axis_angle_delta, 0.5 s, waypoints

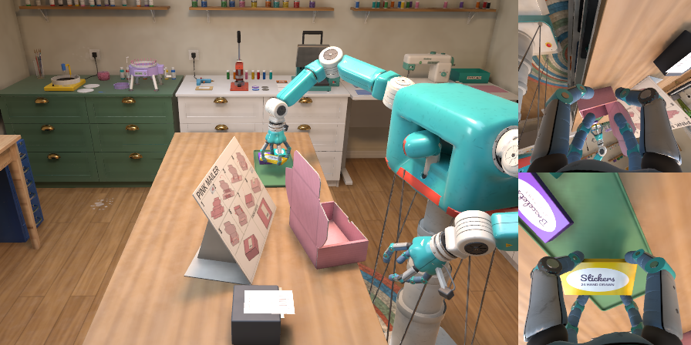R 419 -512 72, -1 0 -100, -1 100 0, 76, tips 0 -46 123, 45 0 123, 0 43 123, -43 0 123. L 385 331 148, 32 -56 -77, 73 66 -17, 44, tips 0 29 123, 29 0 123, 0 -29 123, -29 0 123. Base. Camera 907 1010 773, -24 -87 -43, -97 26 1

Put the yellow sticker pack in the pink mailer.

right position: -0.2 10.4 5.1; rotation: -0.02 0.03 1.00 11.3; gripper: 6.1; thumb: 0.0 1.8 -0.3; index: -2.8 0.0 -0.7; middle: 0.0 -2.8 -0.7; ring: 2.7 0.0 -0.6
left position: 0.0 0.0 0.1; gripper: 4.4; thumb: 0.0 0.0 0.0; index: 0.1 0.0 0.0; middle: 0.0 0.0 0.0; ring: -0.1 0.0 0.0
base: 0.0 0.0 0.0
